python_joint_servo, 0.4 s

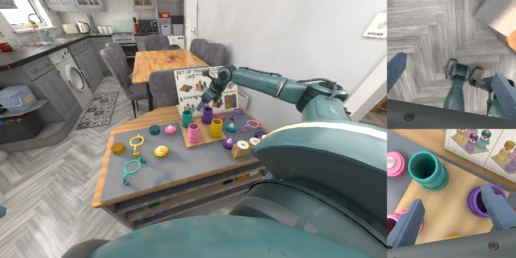R joints 75 78 -74 90 89 -60 -7, 534 -460 161, 50 14 -85, 31 -95 3, 73. L joints 108 61 -102 111 -80 91 -125, 419 279 199, -1 1 -100, 11 -99 -1, 110. Torso joints 296. Base. Head -38 41. Camera 95 -52 512, 59 -47 -66, -62 -78 0
right.servo_j([1.302, 1.362, -1.289, 1.573, 1.552, -1.043, -0.130])
right.gripper.move(0.073)
left.servo_j([1.888, 1.069, -1.776, 1.941, -1.403, 1.595, -2.176])
left.gripper.move(0.110)
torso.move(0.296)
base.move(0.000, 0.000, 0.000)
head.move(-0.668, 0.718)

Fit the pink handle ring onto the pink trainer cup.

right.servo_j([1.291, 1.497, -1.270, 1.505, 1.637, -1.265, -0.420])
right.gripper.move(0.076)
head.move(-0.666, 0.718)
